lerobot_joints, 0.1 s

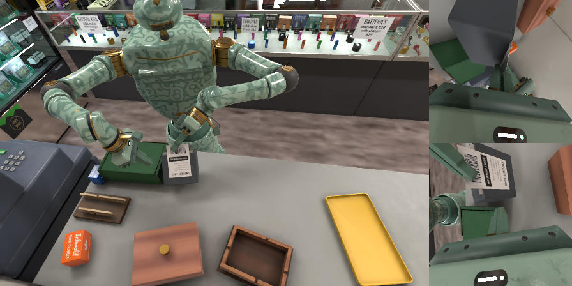R joints 118 26 -92 74 -91 96 -72, 597 -68 1001, -4 41 -91, 100 3 -3, 0. L joints 106 44 -87 122 -134 48 152, 550 19 1002, 52 -69 -51, 70 0 71, 3. Torso joints 208. Base. Camera 1032 159 1601, -63 0 -78, 7 100 -6
{"right_j1.pos": 117.6, "right_j2.pos": 25.7, "right_j3.pos": -91.9, "right_j4.pos": 74.3, "right_j5.pos": -90.5, "right_j6.pos": 95.9, "right_j7.pos": -72.0, "right_grip.pos": 0, "left_j1.pos": 106.2, "left_j2.pos": 43.9, "left_j3.pos": -87.2, "left_j4.pos": 122.3, "left_j5.pos": -133.6, "left_j6.pos": 48.2, "left_j7.pos": 152.2, "left_grip.pos": 3, "t1.pos": 208.0, "forward.pos": 0.0, "left.pos": 0.0, "turn_left.pos": 0.0}

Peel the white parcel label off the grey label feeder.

{"right_j1.pos": 117.6, "right_j2.pos": 25.9, "right_j3.pos": -91.9, "right_j4.pos": 74.7, "right_j5.pos": -90.6, "right_j6.pos": 95.7, "right_j7.pos": -71.7, "right_grip.pos": 0, "left_j1.pos": 105.8, "left_j2.pos": 47.9, "left_j3.pos": -86.7, "left_j4.pos": 122.5, "left_j5.pos": -130.8, "left_j6.pos": 45.2, "left_j7.pos": 148.0, "left_grip.pos": 0, "t1.pos": 208.7, "forward.pos": 0.0, "left.pos": 0.0, "turn_left.pos": 0.0}
